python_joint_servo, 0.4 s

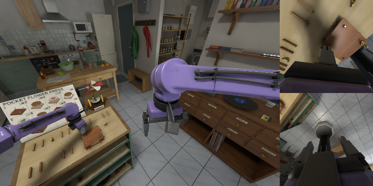R joints 152 41 67 119 -8 -107 102, 339 -114 1227, 0 0 -100, 0 -100 0, 94. L joints 103 46 59 77 -52 -84 -165, 583 324 941, 0 0 -100, -58 -81 0, 2. Torso joints 804. Camera 137 -12 1538, 81 -11 -57, -14 -99 0
right.servo_j([2.645, 0.716, 1.161, 2.077, -0.132, -1.876, 1.775])
right.gripper.move(0.094)
left.servo_j([1.795, 0.811, 1.022, 1.352, -0.899, -1.467, -2.886])
left.gripper.move(0.002)
torso.move(0.804)

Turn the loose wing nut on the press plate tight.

right.servo_j([2.647, 0.717, 1.161, 2.077, -0.131, -1.877, 1.775])
left.servo_j([1.823, 0.794, 0.975, 1.348, -0.872, -1.451, -2.643])
left.gripper.move(0.046)
